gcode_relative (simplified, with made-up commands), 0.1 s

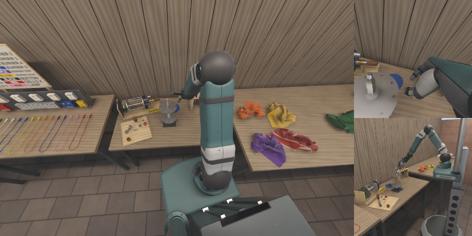R 625 -32 270, 19 28 -94, 86 -50 2, 13, tips 15 27 124, 15 66 125, 6 44 74. Camera 10 154 926, 56 -15 -82, -26 -96 0

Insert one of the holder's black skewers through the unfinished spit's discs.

G91 G1 X7.5 Y-22.1 Z-0.8 A-1.2 B0.5 C-0.8 S13.0
